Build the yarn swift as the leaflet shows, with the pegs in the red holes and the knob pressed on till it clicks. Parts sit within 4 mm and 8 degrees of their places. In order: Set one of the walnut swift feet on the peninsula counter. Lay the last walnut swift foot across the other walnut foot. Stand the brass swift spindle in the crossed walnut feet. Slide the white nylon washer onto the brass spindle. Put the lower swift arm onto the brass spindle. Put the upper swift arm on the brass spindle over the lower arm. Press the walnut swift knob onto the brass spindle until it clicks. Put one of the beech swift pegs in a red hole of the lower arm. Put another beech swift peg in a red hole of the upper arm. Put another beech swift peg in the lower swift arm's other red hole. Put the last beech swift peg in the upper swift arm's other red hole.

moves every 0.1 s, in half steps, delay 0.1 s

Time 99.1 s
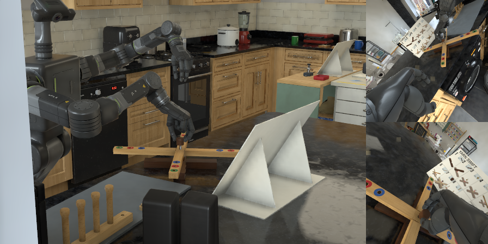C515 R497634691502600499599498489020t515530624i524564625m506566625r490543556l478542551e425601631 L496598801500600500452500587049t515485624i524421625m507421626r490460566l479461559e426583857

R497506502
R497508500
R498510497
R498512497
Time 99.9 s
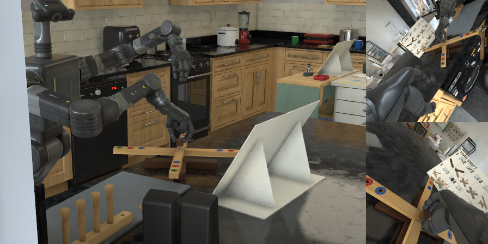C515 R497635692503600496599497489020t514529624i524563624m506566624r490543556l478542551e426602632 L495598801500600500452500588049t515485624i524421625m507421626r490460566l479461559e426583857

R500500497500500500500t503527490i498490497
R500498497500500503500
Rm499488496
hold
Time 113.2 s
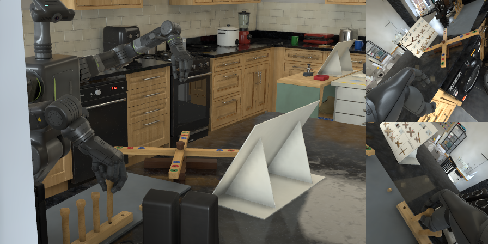C515 R453626560500600500599500490008t516536624i523557625m507560626r490540561l479540555e362595595 L495598800500600500452500587049t515485624i524421625m507421626r490460566l479461559e426584857

R558448577500500500500r500501497l500500498e538490505
R569466588502500499500e546494506
R570472590i500497499r500501498l500501498
R570472590
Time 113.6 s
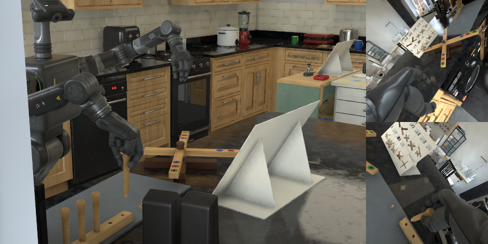C515 R464614574501600500599499490008t516536624i523557625m507560626r490541558l479540553e370592596 L495598801500600500452500587049t515485624i524421625m507421626r490460566l479461559e426583857

R570474590499500498500r499501498
R571472592
R571472592500500497500r500501499l500501499
R569472588
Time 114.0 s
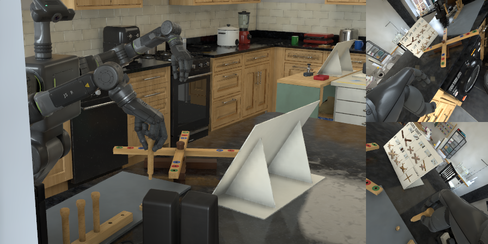C515 R479609592501600500599498490008t516536624i524557625m507560626r490542556l478541552e383591599 L496598801500600500452500587049t515485624i524421625m507421626r490460566l479461559e426583857

R569472588m499494497r500502499
R569472591499502498500
R569472591e571478543
R567472589500500497500e571474547
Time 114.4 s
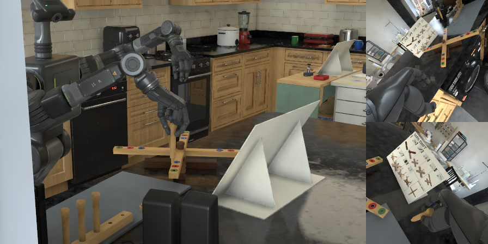C515 R494603610502600500599498489008t516536624i524557625m506560625r490543556l478542551e398589605 L496598801500600500452500587049t515485624i524421625m507421626r490460566l479461559e426583857

R567470589500500497500e572472554
R567472589e573476563
R569472588e571470570
R568474587
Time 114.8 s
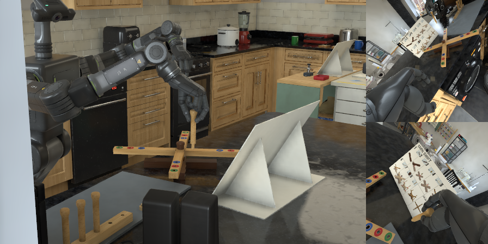C515 R509598629503600500599497489008t516536624i524557625m506560625r490543555l478542551e414583616 L496598801500600500452500587049t515485624i524421625m507421626r490460566l479461559e426583857

R567470589499500496500t500510497i499497499m500493497
R562474586t500511497i499496499m500492497
R556476573t500512496
R544480557
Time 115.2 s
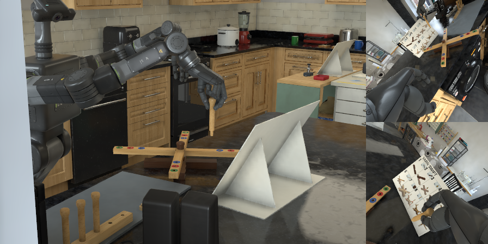C515 R523593647504600500599496489007t516536624i524557625m506560625r490543555l478542551e427577633 L496599801500600500452500587049t515485624i524421625m507421626r490460566l479461559e426583857

R531484539i499496498m500492496
R516490523t500509497
Rt499507498i499498499m500494497
hold
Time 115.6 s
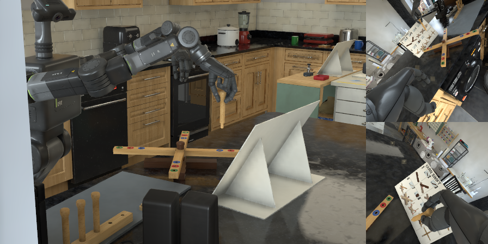C515 R531590657504600500599496489007t516536624i524557625m506560625r490543555l478542551e433572647 L496599801500600500452500587049t515485624i524421625m507421626r490460566l479461559e426583857

hold
hold
R497498500
hold
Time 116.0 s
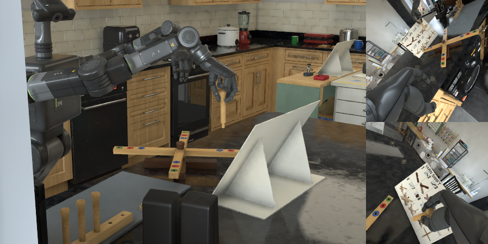C515 R531590656504600500599496489008t515535624i523557625m506560625r490543555l478542551e433572647 L496598801500600500452500588049t515485624i524421625m507421626r490460566l479461559e426583857

hold
R495496496
hold
hold
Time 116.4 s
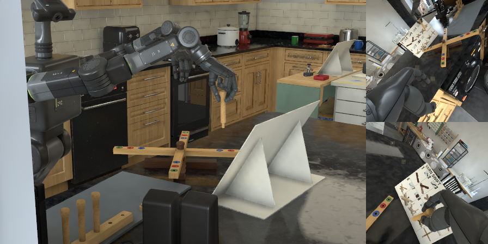C515 R531590656504600500599496489008t515535624i523557625m506560625r490543555l478542551e433572647 L496599801500600500452500587049t515485624i524421625m507421626r490460566l479461559e426583857

hold
B500500501
B500500511
B500500529
R496498501 B500500546
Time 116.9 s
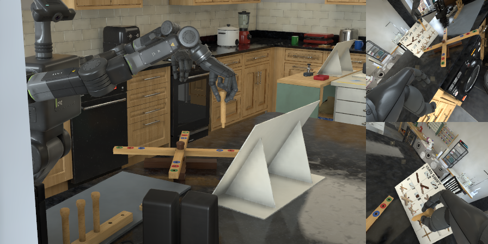C515 R532590658504600500599496490008t515535624i523557625m506560625r490543555l478542551e434572647 L495598802500600500451500587049t515485624i524421625m507421626r490460566l479461559e425583858

B500500554
B500500550
B500500539
B500500519
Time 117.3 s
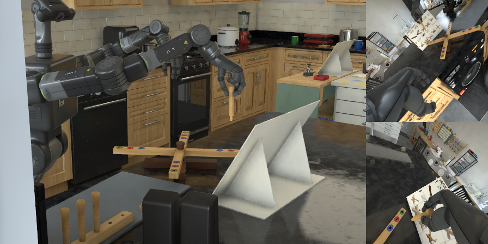C515 R540590682504600500600495504008t515535624i523557625m506560625r490543555l478542551e445572657 L484599819500600499439500579049t515485624i524421625m507421626r490460566l479461559e406583864

hold
hold
hold
hold
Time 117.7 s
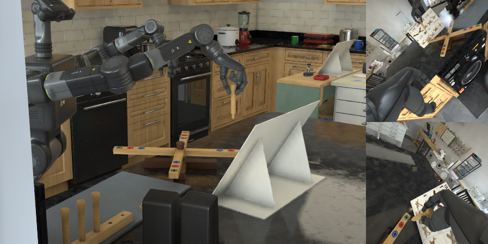C515 R542590687504600500600496507008t515535624i523557625m506560625r490543555l478542551e447572659 L481598823500600500436500577049t515485624i524421625m507421626r490460566l479461559e402583865

hold
R496520500
R497548499
R498578496
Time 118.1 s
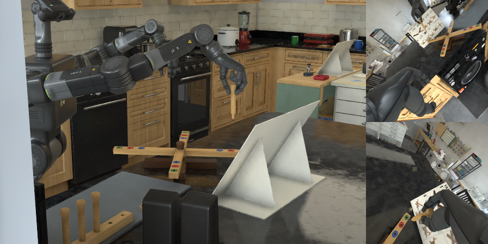C515 R542591688505600500600495507008t515535624i523557625m506560625r490543555l478542551e447573659 L481598823500600500436500577049t515485624i524421625m507421626r490460566l479461559e402583865

R499588498
R498588501
R497578504
R496556502
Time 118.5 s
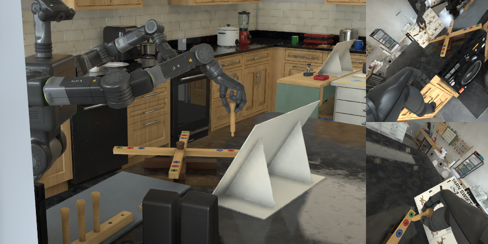C515 R542609688504600500600496507008t515535624i523557625m506560625r490543555l478542551e448585653 L481598822500600500436500577049t515485624i524421625m507421626r490460566l479461559e402583865

R496538500
hold
R496504497
hold
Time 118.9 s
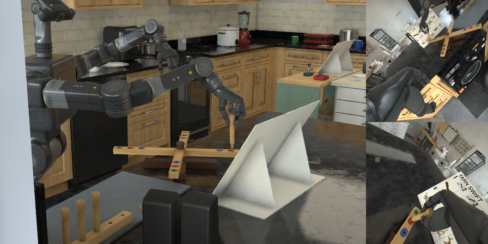C515 R542618688504600500600495507008t515535624i523557625m506560625r490543555l478542551e447590651 L481598823500600500436500577049t515485624i524421625m507421626r490460566l479461559e402583865

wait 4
R497500499
R496500502500500504500
R496502502498500505500
R497500499
